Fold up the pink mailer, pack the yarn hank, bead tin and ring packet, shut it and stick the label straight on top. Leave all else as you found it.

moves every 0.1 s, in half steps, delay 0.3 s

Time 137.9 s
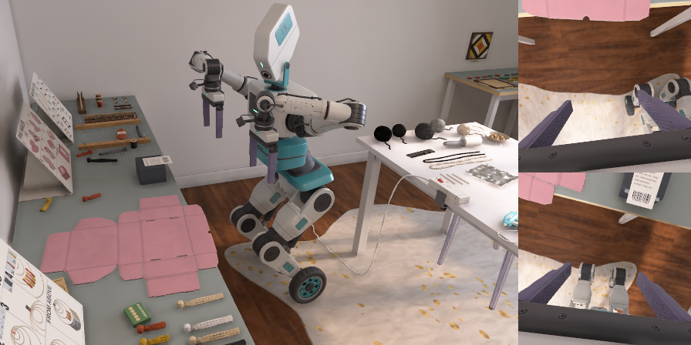C527 R458675680500600500455500589128e437620751 L508683602500600500455500589128e583625605

hold
B500500502
B500500508
B500500517
B500500526
L502500499 B500500534
R502500499 B500500541
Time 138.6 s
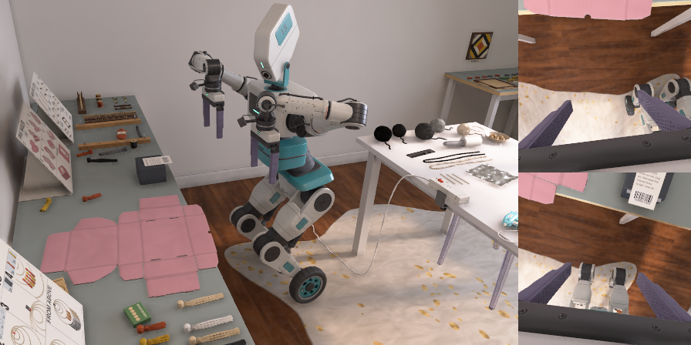C527 R459675678500600500452500588128e437620749 L512683601500600500453500588128e586625606

B500500548
B500500555
B500500560
L503500501 B500500565
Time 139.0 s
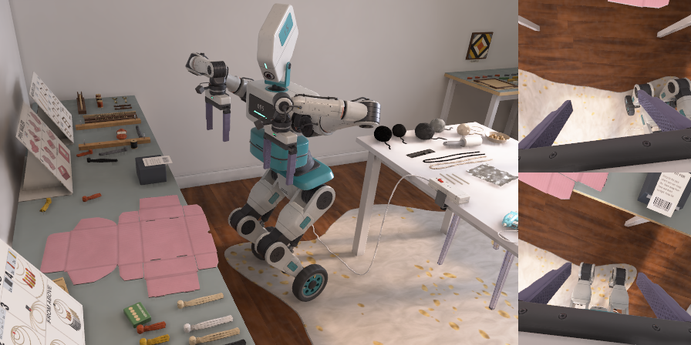C527 R467675667500600500440500580128e435620736 L531682599500600500440500580128e601625613

B500500570
B500500574
R501500497 B500500577
B500500579
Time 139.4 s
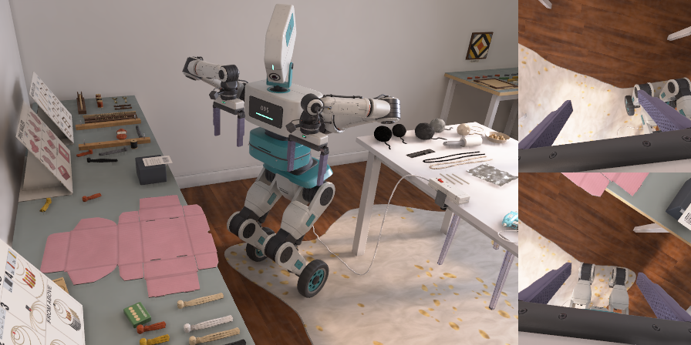C527 R479675655500600500427500568128e435620715 L554683600500600500427500568128e623626628

R500500500 B500500580
B500500579
B500500579
B500500577
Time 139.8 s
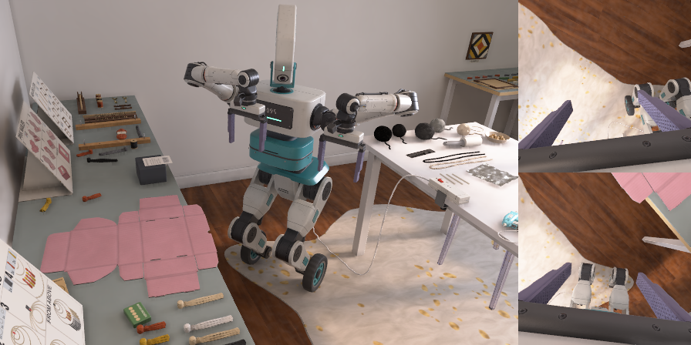C527 R499675643499600500412499548128e442620690 L585683608500600500412500548128e645626652

B500500575
B500500571
B500500567
B500500562
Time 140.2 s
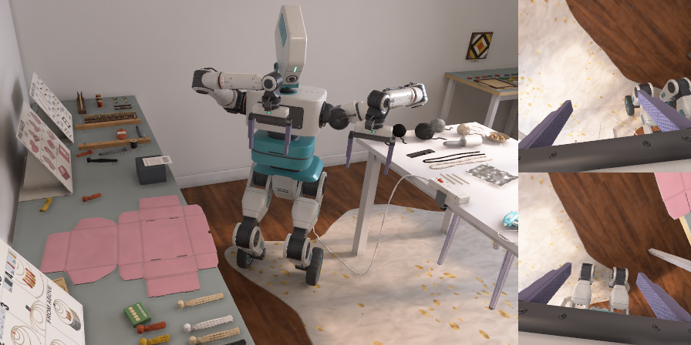C527 R523675635499600500403499523128e453620668 L615683624500600500403500523128e660626680

B500500557
B500500550
B500500543
R498500501 L499500498 B500500536
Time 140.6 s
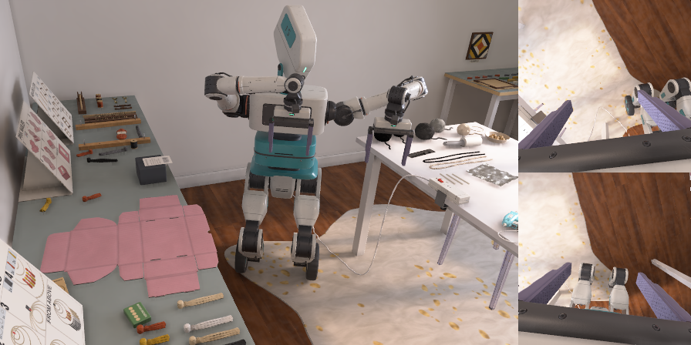C527 R538675634499600500400499506128e467620652 L631683639500600500400500506128e667626704

B500500528
B500500520
B500500512
R497500499 L499500498 B501500504
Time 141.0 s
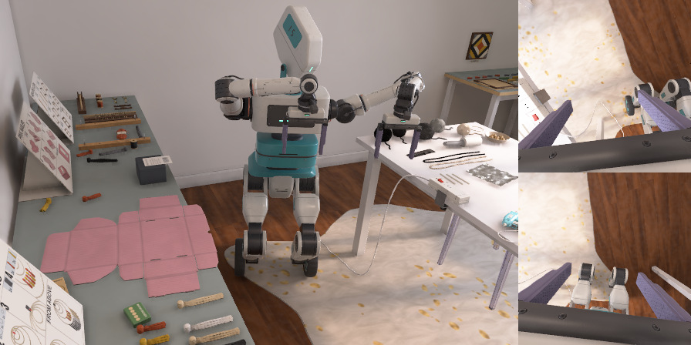C527 R549675635500600500400499495128e476620645 L641683650500600500400500495128e668625719

B506500500
B513500499
B522500500
B531500500
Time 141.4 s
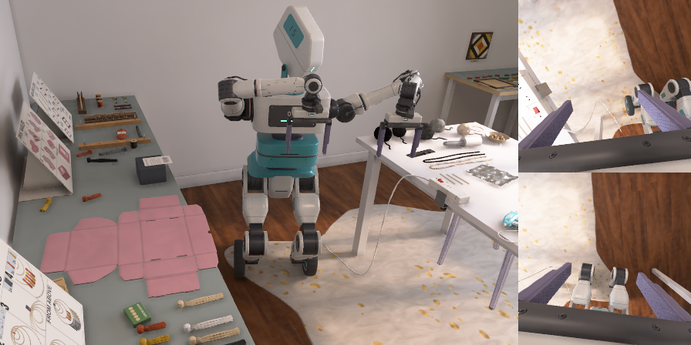C527 R550675634500600499400500493128e477620643 L642682651500600500400500493128e668625721

B538500499
B545500499
B551500499
B556500499
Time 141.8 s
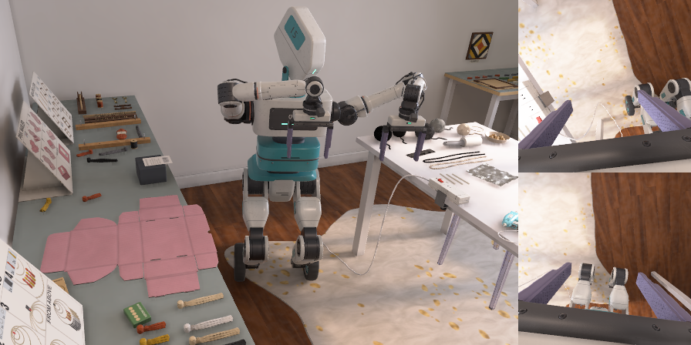C527 R551675621500600499400500493128e478620630 L643682638500600500400500493128e669625708

B560500499
B563500498
B566500498
B568500499
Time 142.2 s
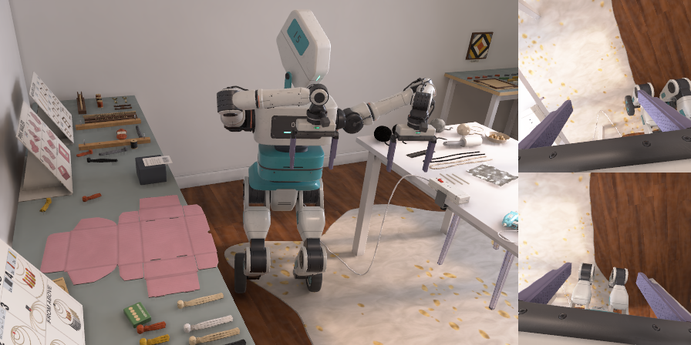C527 R553675597500600500400500493128e479620605 L645682613500600500400500493128e671625683

B568500499
B567500498
B565500498
B563500499
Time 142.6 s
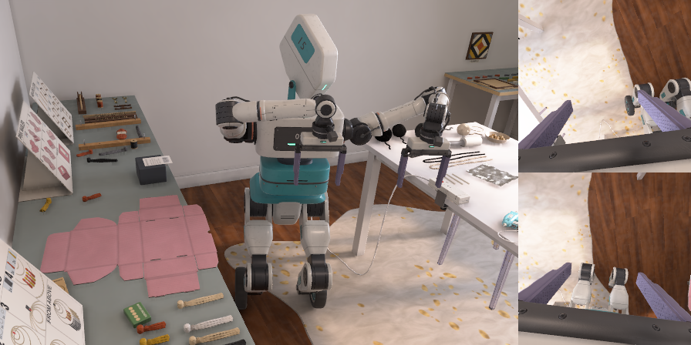C527 R554675566500600500400500493128e481620575 L646683582500600500400500494128e673625652

B559500499
B554500499
B549499499
B543499499
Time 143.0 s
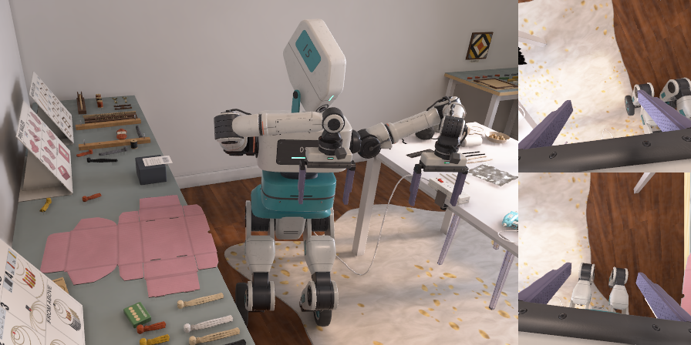C527 R556675535500600500400500494128e482620547 L648683550500600500400500494128e675625623

B535500499
B527501499
B520500500
B512500500
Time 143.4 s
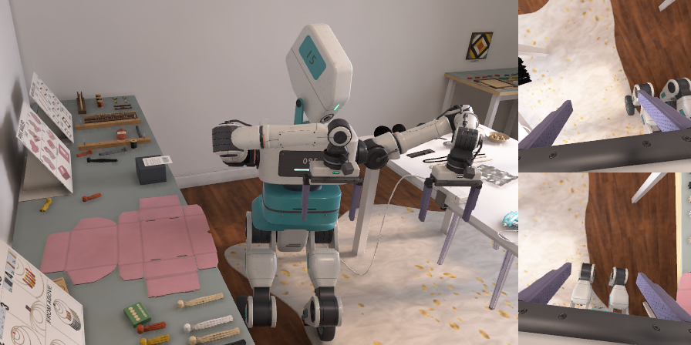C527 R556676517500600500400500494128e483620528 L648683532500600500400500495128e676625603

B504500499
B500500494
B499500487
B500500479
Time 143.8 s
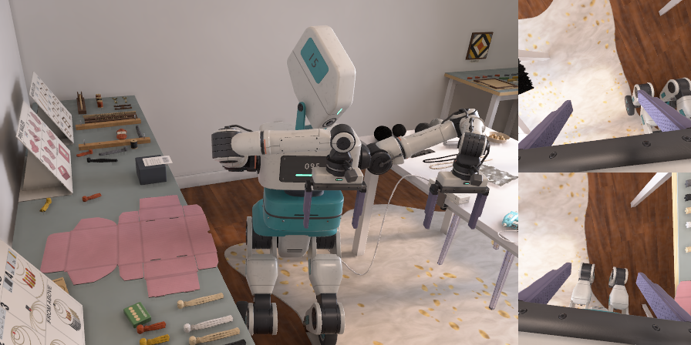C527 R556675512500600500400500495128e483621522 L649683527500600500400500495128e676625597

L497500499 B501500471
B501500463
L499500498 B500500456
B500500449
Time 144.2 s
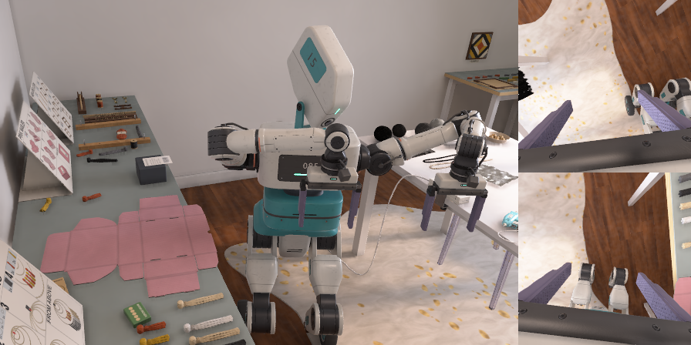C527 R549675512500600500400500502128e478620527 L642682520500600500400500502128e675625589

B500500443
B500500438
R498500501 B500500433
R498500501 B500500429
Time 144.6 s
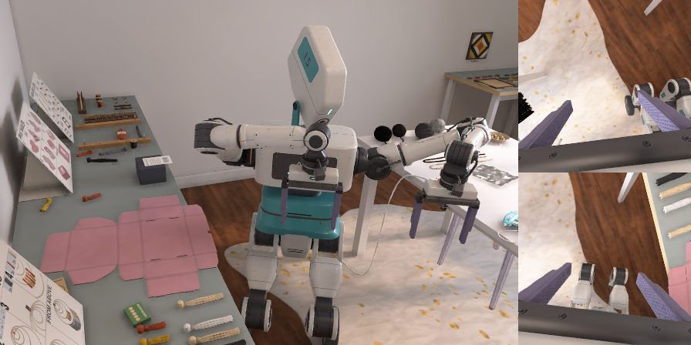C527 R534675513500600500402500519128e467620538 L627683505500600500402500519128e671625569

L497500499 B500500426
B500500423
B500500421
B500500420
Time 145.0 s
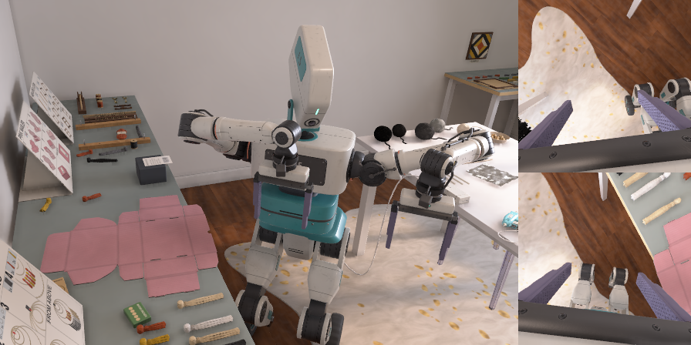C527 R516675517500600500407500537128e454621557 L606683491500600500407500538128e660624542

B500500420
B500500420
B500500422
B500500425
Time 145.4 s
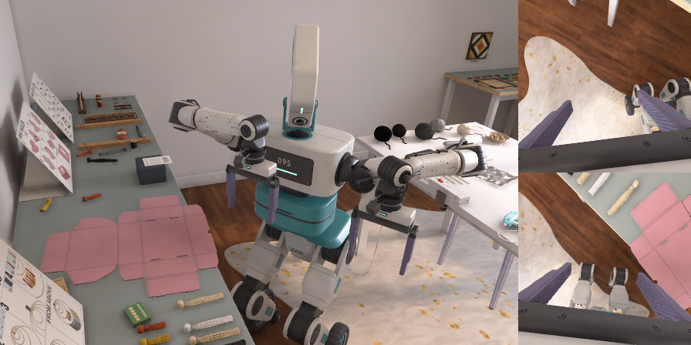C527 R495675527500600500419500559128e445621581 L575683480500600500419500559128e641624516

B500500428
B500500431
B500500436
B500500441
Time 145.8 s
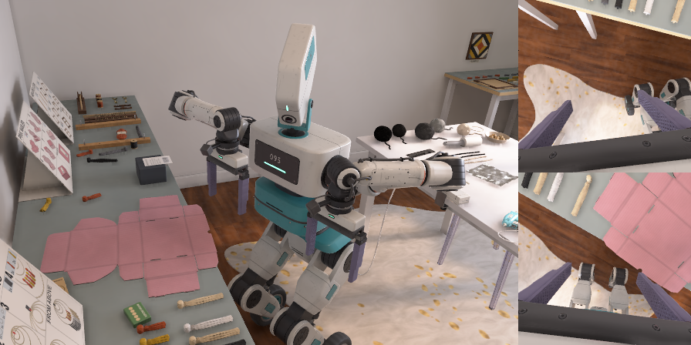C527 R478675541500600500436500576128e442621606 L545683476500600500436500577128e617624496

L502500499 B500500447
B500500454
B500500461
B500500469
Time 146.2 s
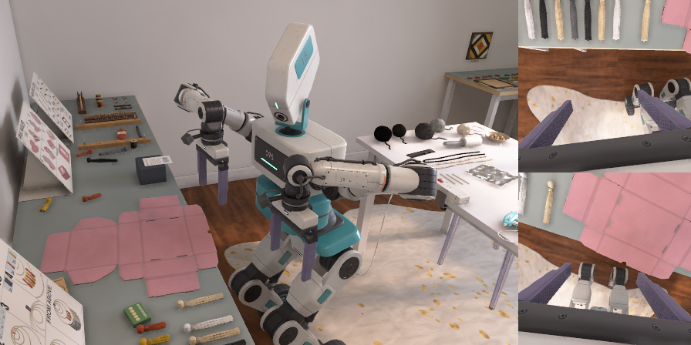C527 R466675556500600500452500588128e444621625 L519683479500600500453500588128e595624485

B500500476
R501500497 L502500499 B500500484
B500500492
L502500499
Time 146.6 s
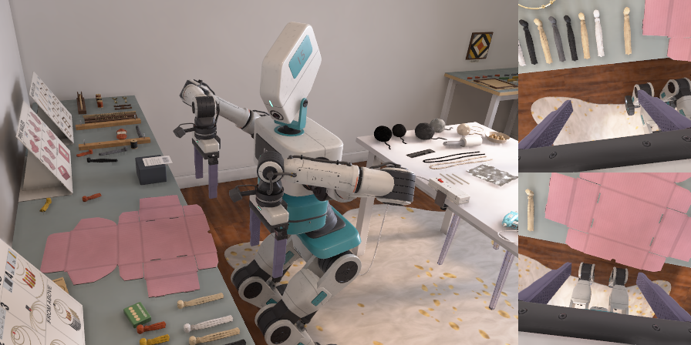C527 R463675563500600500460500592128e446621635 L509683482500600500460500592128e583625480

hold
hold
hold
hold
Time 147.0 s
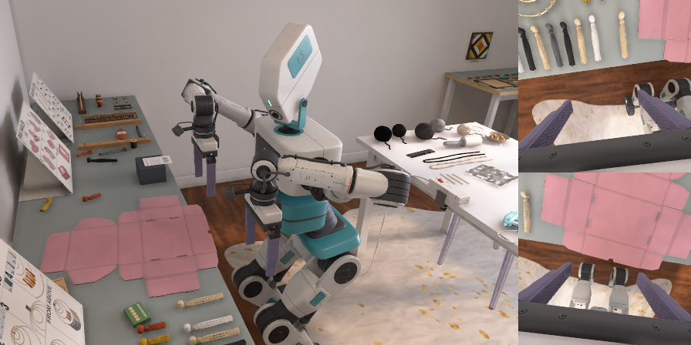C527 R462675564500600500461500592128e447621636 L507682482500600500461500592128e582625480

L502500499
L503502496501496502500
L506506493504494503500
L507510492506490504500
L508514489506488504500e515526495
L508518489509488505500e517530494
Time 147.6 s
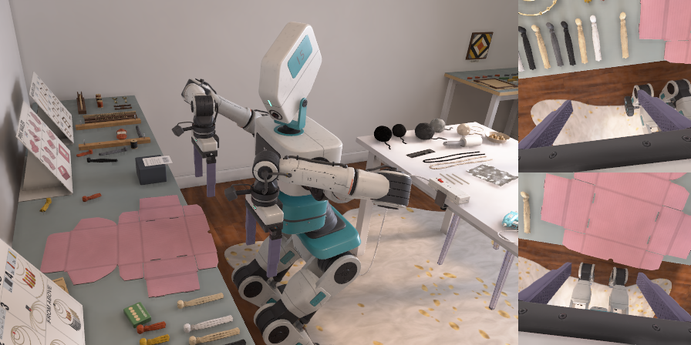C527 R462675564500600500461500592128e447621636 L508683481498600502458497591128e583627479

L506522493511486506500
L504526494511484506500
L499532498513486505500
L492534506515488504500e501564484
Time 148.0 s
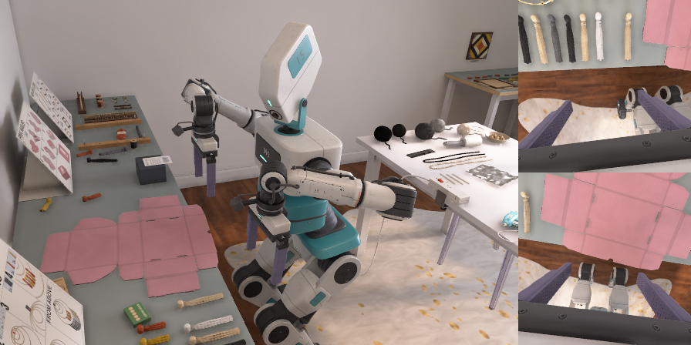C527 R462675564500600500461500592128e447620636 L509687480494599508451490586128e587635477

L484536512515490504500e492570482
L477538517515492504500e483568482
L470536525516496501500
Re500500500 L458534533513500500500e456564481
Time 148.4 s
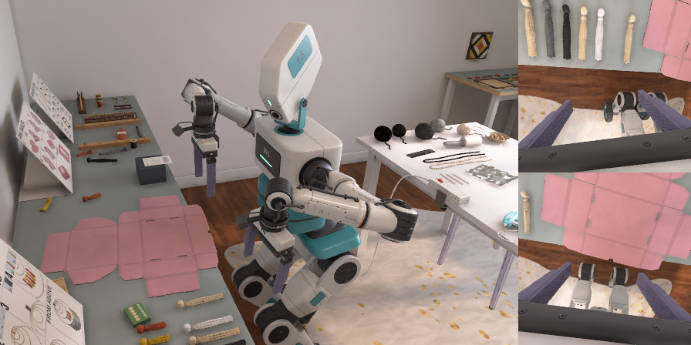C527 R462675564500600500461500592128e447621636 L508694481489598519443478579128e587649474

L452532540511502499500e448554483
L446522545509506500500e438548485
L446518550505508497500e430536487
L444512551499510498500e422522490
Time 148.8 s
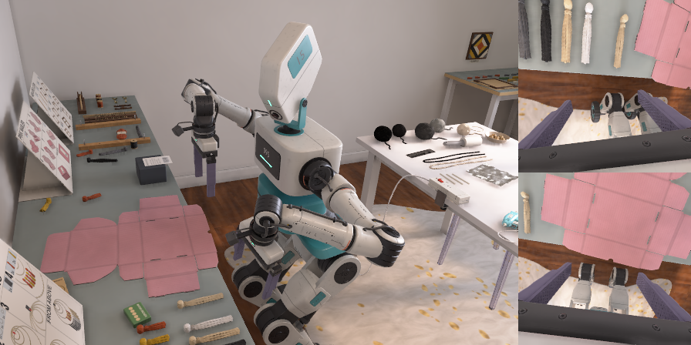C527 R462675564500600500461500592128e447621636 L499702488488595529442470576128e578663470

L446506550495512498500e420512494
L450502548492514497500e423500496
L452496544489512496500e420486500
L457492540485512496500e424480503
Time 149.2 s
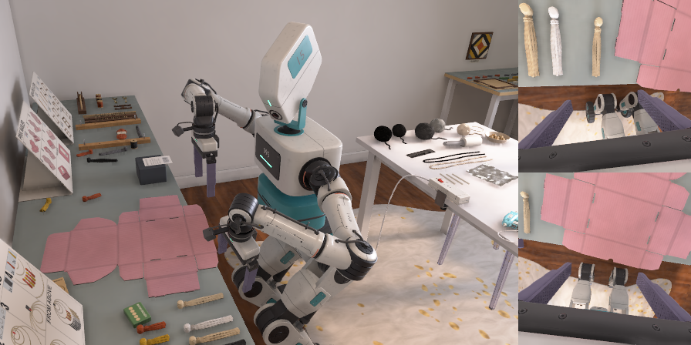C527 R462675564500600500461500592128e447620636 L486705500494595529449472581128e560669468

L462490533484512499500e435478506
L466488527482510500500e438472509
L471490523482508500500e447464509
L477490517484506499500e457468511
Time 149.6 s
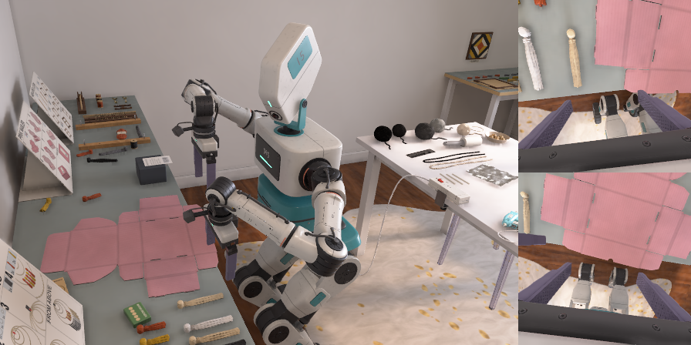C527 R462675564500600500461500592128e447621636 L476703509499598518456483588128e543665469

L482486513485504501500e463472511
Re498494501 L485490509487504500500e471476509
L487494506489504501500e481482507
L493496503492502502500e487486506
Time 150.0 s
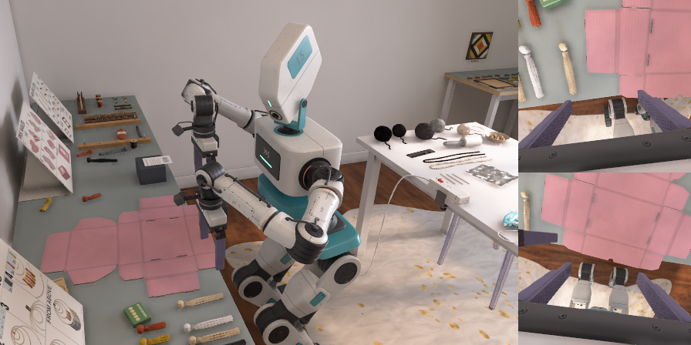C527 R462675564500600500461500592128e447620636 L472701512500600506459494591128e533658471

L496496502496500500500
hold
hold
hold
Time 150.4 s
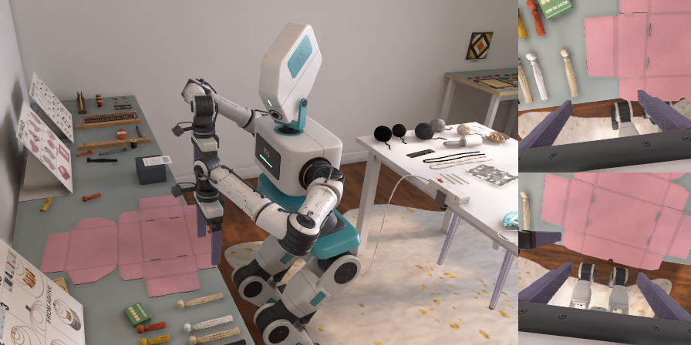C527 R462675564500600500461500592128e447620636 L470700513500600500461500592128e529655473

R481528544500502500474 L493540514504512503460e507504497
R460554589497504499460 L488572526508524503460e504512498
R450562605497506499460 L490552520505518502460
R454562604499506498460 L497516508503506501460
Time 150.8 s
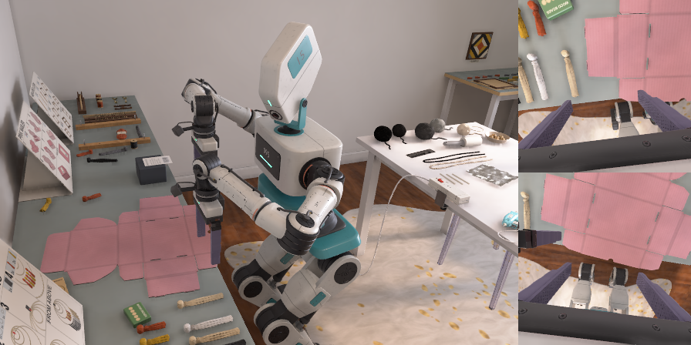C527 R459680571499600500462500593128e445621640 L469706515499600502467498594128e530655472

R455560601499506498460 L500500500500500500460
R453560602500506500460 L500498500500498500460
R454560604500506500460e511544608 L500500500500500500460
R455560603499506498460e522544609 L500500500500500500460
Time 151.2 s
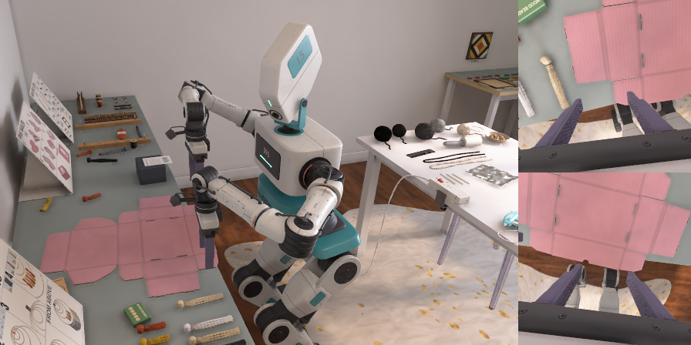C527 R449693594500600497467503594057e439632667 L468710517499600504472496596082e529657472

R455560603501506497473e530546601 L500500500500500500460
R456558596502504499500 L500500500500500500460
R474534557 L500500500500500500460
R491510518501502502500 L500500500500500500460
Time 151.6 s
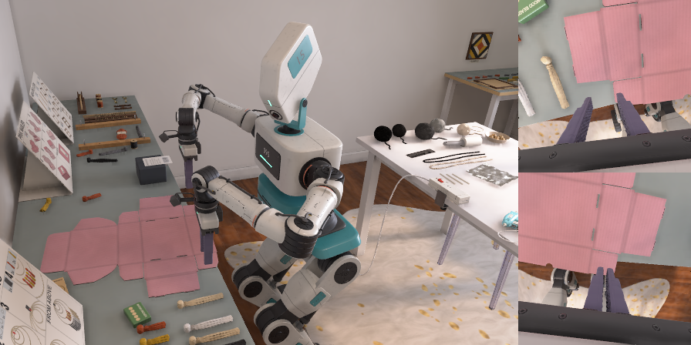C527 R439707617502600496471504596000e444643691 L468710517499600504472496596048e530657472

L499500498500500500473
hold
hold
hold
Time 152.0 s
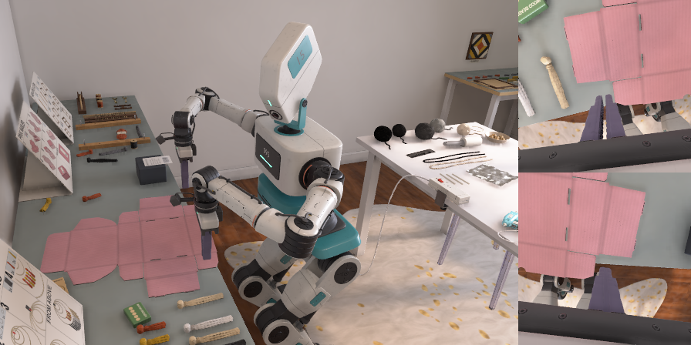C527 R437710621501600496472504596000e447647698 L468710517499600504472496596006e530657472

hold
hold
hold
R503532496 L499534503
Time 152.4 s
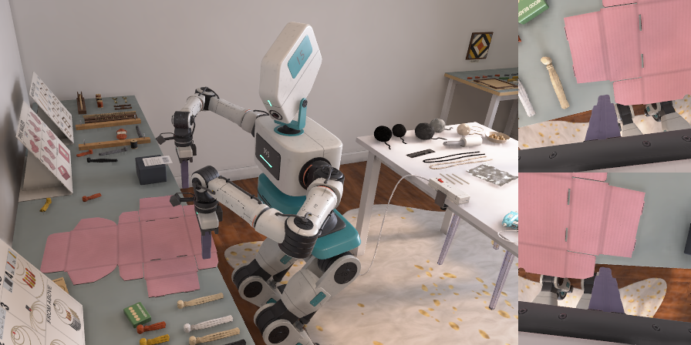C527 R437710621501600497472503596000e447646698 L468710517499600504472496596000e529657472

R504564494 L496564506
R503568492 L496566506
R501554493 L496554506
R502538495 L498540505
R501526497 L497526504
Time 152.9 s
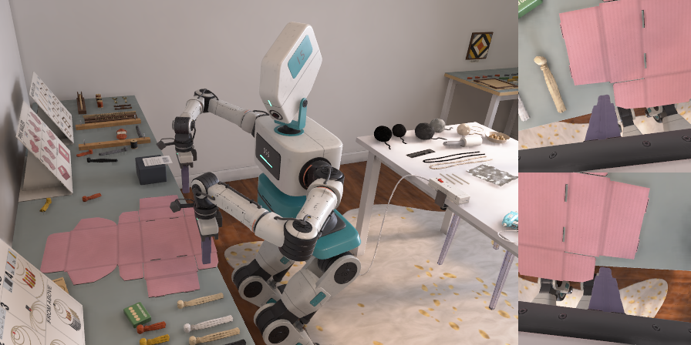C527 R437720620501600497472503596000e446650697 L468720518499600504472496596000e529662472

R501518497 L499518503
R501512497 L501514502
R501510497
hold
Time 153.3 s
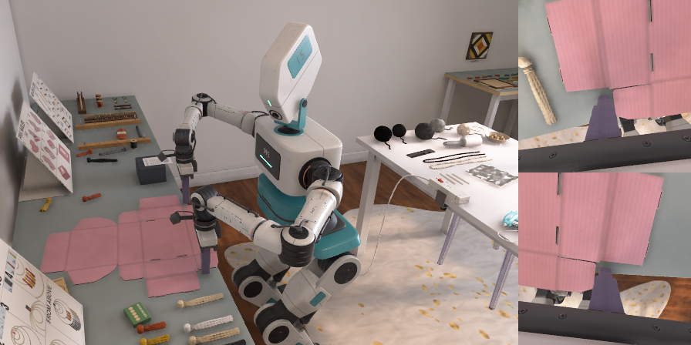C527 R438727620501600497472503596000e445653696 L467727519499600504472496596000e529665473

hold
R501506497 L500506504
R505502496 L499502507
R507500490e498490496 L498502514
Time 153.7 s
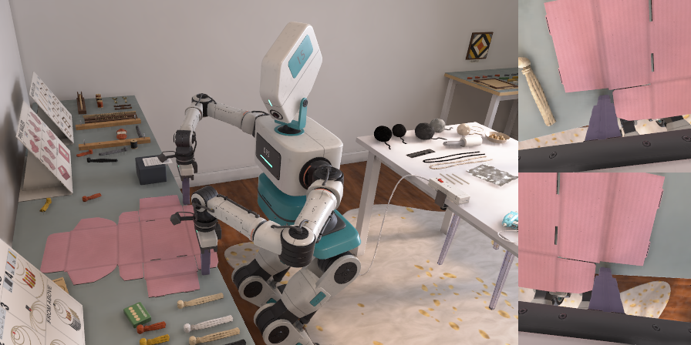C527 R438727620500600497472503596000e445653696 L467727519499600503472497596000e529665473

R507500486e495492489 L497502517
R504502489 L497502512
R500500496 L499500507
R500494496 L499494507
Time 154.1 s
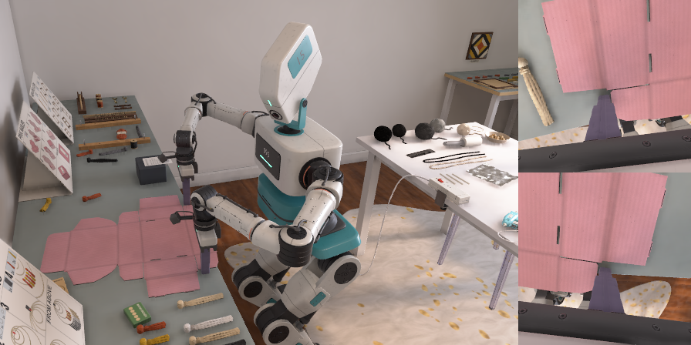C527 R438727618501600497472503596000e444652694 L467727520499600503472497596000e527665473

R500486496 L499486507
R503474492497500499500 L498476510503502501500
R504466489495500498500 L497468512505502502500
R506458480490500498500 L494458520508500503500
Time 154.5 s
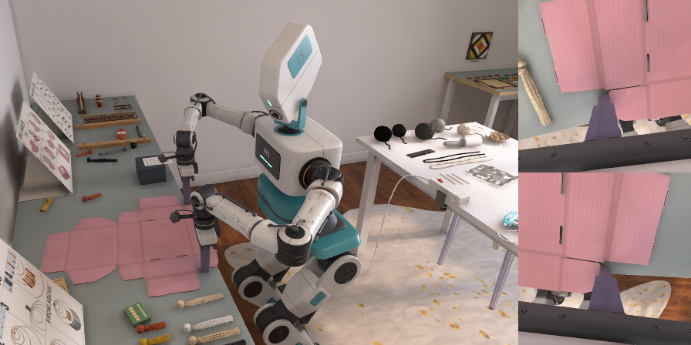C527 R438725618501600498472503596000e444651694 L467725521499600503472497596000e527664473

R509452472488500497500 L491452528511500504500e496478500
R512454459485500496500 L486452542516502506500
R515460447482500495500 L483460554519502507500
R519474436480500494500e493492486 L480474565520500506500
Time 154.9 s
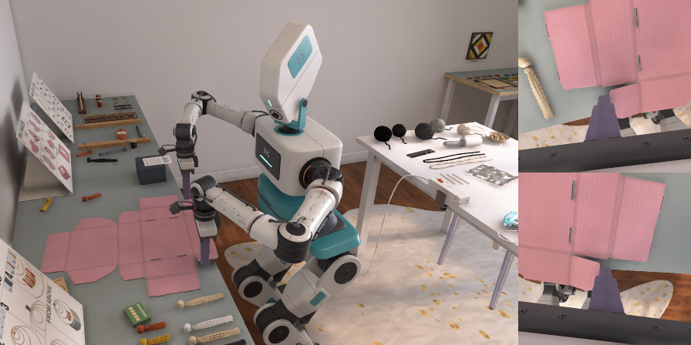C527 R440715614502600492472509596000e444649695 L466715525498600508472492596000e526660474

R519492432481500493500e489496481 L478492570520500506500
R519512432481500493500 L479512569520500504500
R518530434481500493500 L480532565518502505500
R517534441481500493500 L481534558519502507500
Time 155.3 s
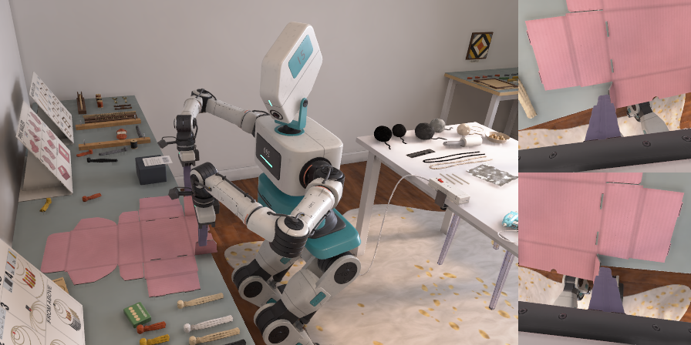C527 R443709602505598480473521594000e443647691 L462709536493598520473479594000e523659475

R516536450482500495500 L486536551518500505500
R512548459488500497500 L486548542512500503500
R510552469493500499500 L489554534506500504500
R505538482 L495538518
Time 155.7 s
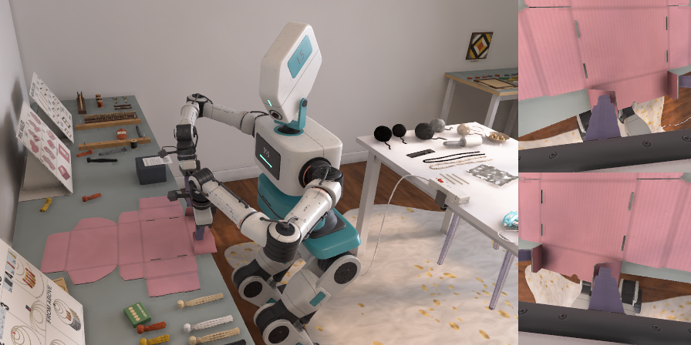C527 R447717589510594467474534590000e440652687 L459717549491594533474465590000e520666477

R501514493
R499480498503500501500 L500480500497500499500
R499452498507500501500e498462486 L500452500494500496500
R499430503511500504500e498452477 L500430500489500496500
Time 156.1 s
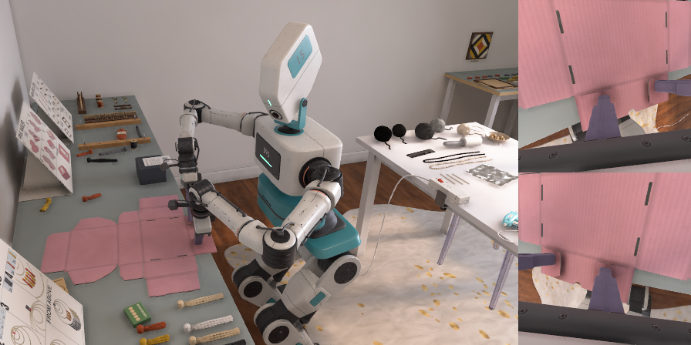C527 R448724585510593464474537589000e439656684 L457724554489593536475463589000e519670478

R494424505513500505500e499454478 L497426495487500495500
R463440506511500504500 L473438475489500496500
R431458508510500502500 L447458454490500498500
R420472518510500502500e498494492 L442474439490500498500e481472516
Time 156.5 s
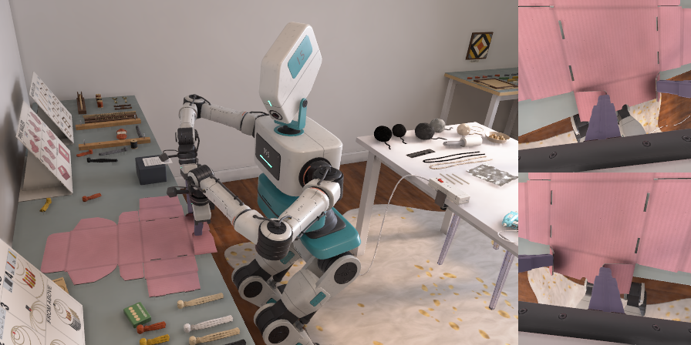C527 R446708586507596472473529592000e438647680 L456709553492596528474471592000e513662481

R423482529510500502500e502492499 L452482430489500496500e488476508
R430496548511500504500e505494515 L470494421489500496500e501486502
R438506566511500504500e509502529 L486506414490500498500
R445514576511500504500e512508541 L496514407488500499500
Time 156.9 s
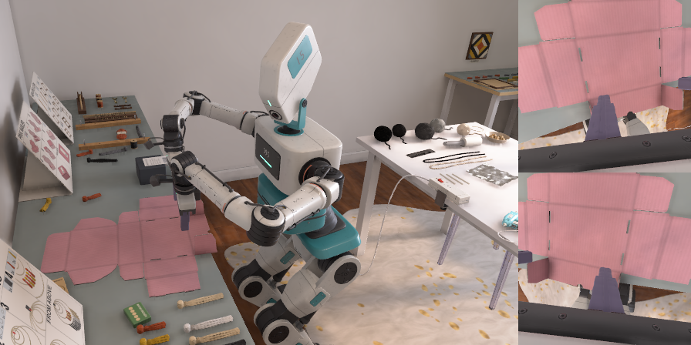C527 R431703590507597479473523594000e438644678 L446703541494597522473478594000e509656484

R450518581511500506500e513506538 L502518402488500497500
R453522584511500506500 L506520404488498497500
R457526582511500504500 L509526407488498499500
R463534581510500502500 L514534412490500498500
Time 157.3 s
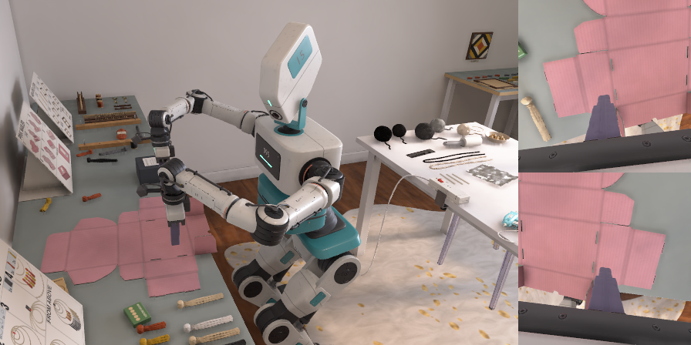C527 R419706606504599487472514595000e441645686 L444706520497599514473486595000e513656481

R469542579508500503500 L520544415492500497500
R474548581508500503500 L522548419492500497500e534512482
R478546575508500503500 L521546426493500499500e529508482
R485530544 L513528456496500500500
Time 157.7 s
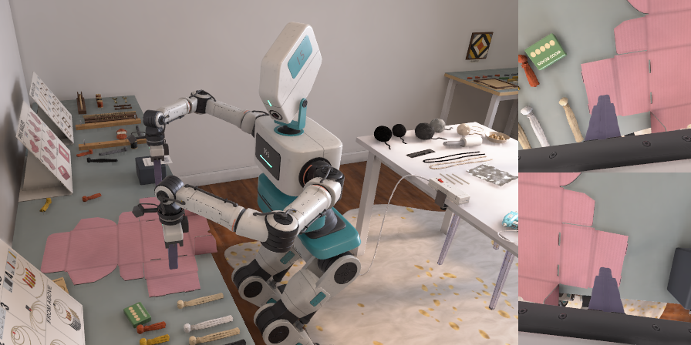C527 R410714627502600494472506596000e445650695 L448715498499600506472494596000e520659477

R495510513 L504510485
hold
hold
hold
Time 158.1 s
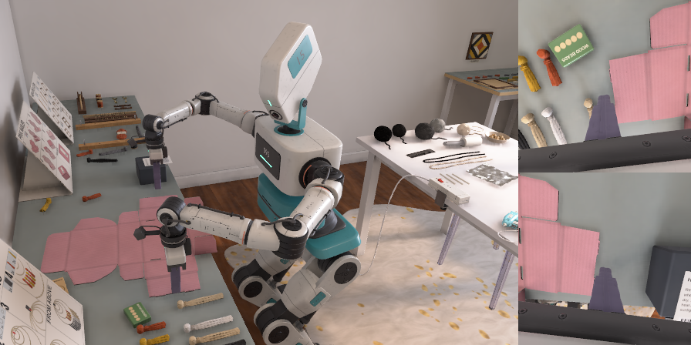C527 R407720635501600496472504596000e448652700 L450720490499600504472496596000e524660475

hold
R501518497 L500518504
R501536493 L500536509
R501538493 L498536510
